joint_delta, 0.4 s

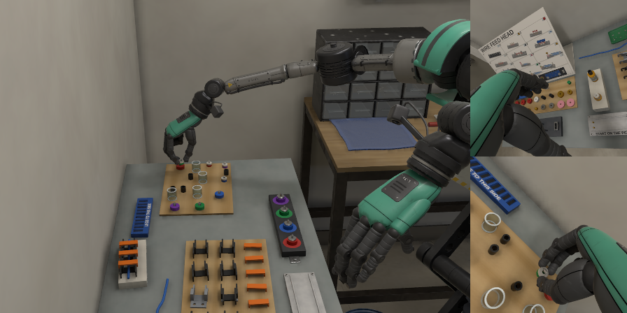R joints 64 67 -69 40 -76 41 154, 532 -663 66, 0 0 -100, 98 -19 0, 9, tips 15 34 124, 23 60 125, 6 56 124, -10 40 62, -22 40 55. L joints 66 34 -32 101 42 -103 34, 565 191 321, 0 0 -100, -100 0 0, 96, tips 15 12 123, 21 -106 124, 4 -106 125, -13 -107 122, -28 -104 102. Torso joints 284. Base. Camera 1029 693 827, -39 -79 -47, -90 44 0

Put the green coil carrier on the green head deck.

R458581525640707666072491t500505499i500496499m500499499r500502497l500500497 L502500500499500499500500 T499 B500500500
